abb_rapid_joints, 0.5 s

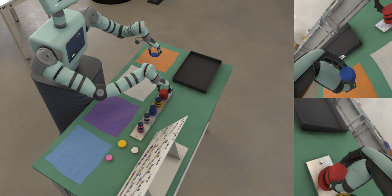R joints 65 9 -42 64 46 -82 63, 618 35 60, 1 1 -100, 97 23 2, 41, tips 13 11 104, 18 64 105, 4 65 105. L joints 28 41 -7 122 72 -119 74, 484 274 126, 0 0 -100, -100 -4 0, 33, tips 14 -15 105, 18 -60 105, 4 -62 105. Torso joints 255. Base. Camera 811 -901 1103, -20 62 -76, 95 31 0
T_ROB_R: MoveAbsJ [64.6,8.8,-41.6,63.6,45.6,-82.1,62.8], vmax, fine, tool0;
T_ROB_R: g_MoveTo 40.7;
T_ROB_R: Set_thumb [13.2,10.9,104.4];
T_ROB_R: Set_index [18.0,63.7,105.1];
T_ROB_R: Set_middle [3.8,64.8,105.3];
T_ROB_L: MoveAbsJ [27.8,41.2,-7.3,121.9,71.7,-119.1,74.4], vmax, fine, tool0;
T_ROB_L: g_MoveTo 32.8;
T_ROB_L: Set_thumb [14.2,-15.5,104.6];
T_ROB_L: Set_index [18.0,-60.1,105.2];
T_ROB_L: Set_middle [4.2,-61.6,105.0];
Set_torso [254.7];
Set_base [0.0,0.0,0.0];

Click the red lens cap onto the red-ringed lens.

T_ROB_R: MoveAbsJ [64.4,8.4,-42.0,62.4,44.8,-80.5,62.2], vmax, fine, tool0;
T_ROB_R: g_MoveTo 25.2;
T_ROB_R: Set_thumb [15.9,39.6,97.3];
T_ROB_R: Set_index [16.9,45.8,100.6];
T_ROB_R: Set_middle [3.8,54.2,102.3];
T_ROB_L: MoveAbsJ [28.0,41.1,-7.4,121.7,71.6,-119.0,74.3], vmax, fine, tool0;
T_ROB_L: g_MoveTo 17.2;
T_ROB_L: Set_thumb [15.2,-37.5,98.6];
T_ROB_L: Set_index [17.1,-46.0,101.3];
T_ROB_L: Set_middle [3.8,-54.0,103.1];
